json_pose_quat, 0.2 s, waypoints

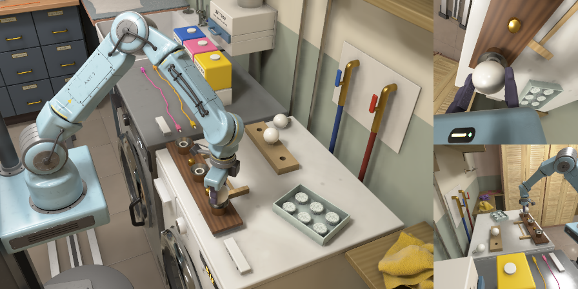R 482 -259 101, -1 0 -100, 73 68 0, 52. Base. Camera 134 -1005 883, 32 72 -61, 91 -41 0
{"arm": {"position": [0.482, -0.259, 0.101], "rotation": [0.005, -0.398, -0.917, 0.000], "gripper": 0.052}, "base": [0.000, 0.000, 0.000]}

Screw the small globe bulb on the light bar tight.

{"arm": {"position": [0.488, -0.270, 0.097], "rotation": [0.005, -0.604, -0.797, 0.003], "gripper": 0.047}}
